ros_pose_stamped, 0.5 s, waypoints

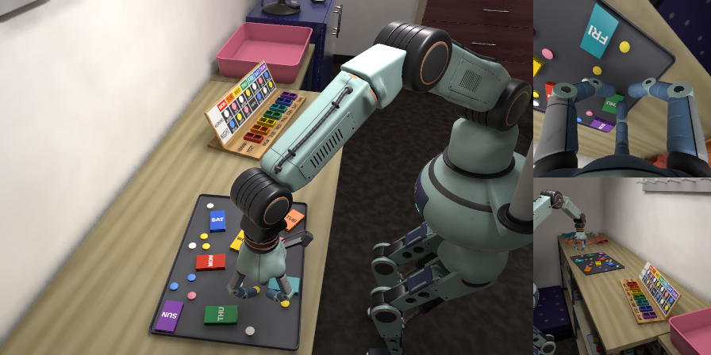R 410 476 78, 0 0 -100, -12 99 0, 21, tips 0 -18 133, 16 9 132, -16 9 132. Base. Camera 305 907 741, 17 -75 -64, -98 -22 0
pose: {position: {x: 0.4100, y: 0.4758, z: 0.0776}, orientation: {x: 0.061, y: -0.998, z: 0.000, w: 0.001}}
gripper: {position: 0.0208}
thumb: {thumb_x: 0.0000, thumb_y: -0.0183, thumb_z: 0.1328}
index: {index_x: 0.0162, index_y: 0.0088, index_z: 0.1322}
middle: {middle_x: -0.0162, middle_y: 0.0088, middle_z: 0.1322}
base: {forward: 0.0000, left: 0.0000, turn_left: 0.000}

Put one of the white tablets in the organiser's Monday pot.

pose: {position: {x: 0.4160, y: 0.5284, z: 0.0336}, orientation: {x: 0.065, y: -0.998, z: -0.004, w: 0.001}}
gripper: {position: 0.0211}
thumb: {thumb_x: 0.0000, thumb_y: -0.0182, thumb_z: 0.1328}
index: {index_x: 0.0165, index_y: 0.0089, index_z: 0.1323}
middle: {middle_x: -0.0165, middle_y: 0.0089, middle_z: 0.1323}
